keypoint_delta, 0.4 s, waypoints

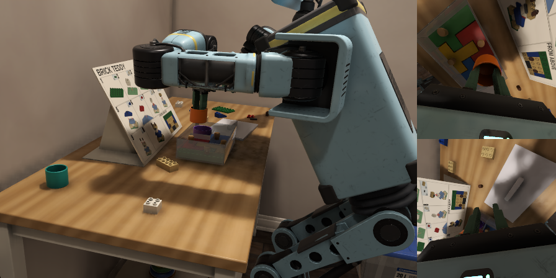R 93 218 1288, -44 90 9, 86 38 34, 29. L -13 272 1108, 0 100 0, -56 0 83, 29. Base. Camera 395, 2 32 95, 100 -7 0

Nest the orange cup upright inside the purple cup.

R500500500500500499500500499 L519510541500500507500501497
